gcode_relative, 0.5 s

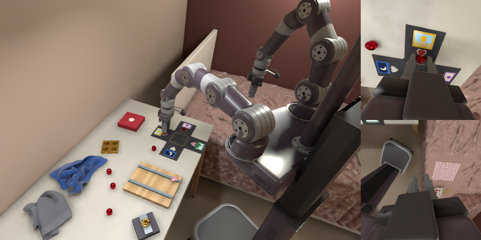R 346 -239 1035, 0 0 -100, 66 -75 0, 20. L 561 152 807, -1 1 -100, 51 -86 -1, 28. Base. Camera -216 736 1676, 58 -51 -63, -60 -79 9

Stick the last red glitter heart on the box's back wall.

T1 G91 G1 X0.0 Y0.3 Z0.1
T2 G91 G1 X-0.1 Y-0.2 Z-8.2 A0.0 B0.0 C0.0 S25.4
